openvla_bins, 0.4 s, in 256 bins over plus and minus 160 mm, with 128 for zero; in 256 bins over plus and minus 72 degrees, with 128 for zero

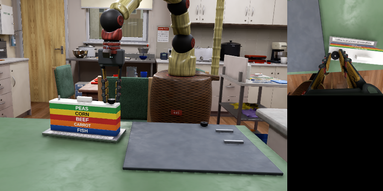R -121 5 978, -3 98 20, -100 -3 4, 28. Base. Camera 363, 3 -98 -20

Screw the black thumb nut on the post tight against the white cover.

128 128 127 128 144 131 84 128 128 128
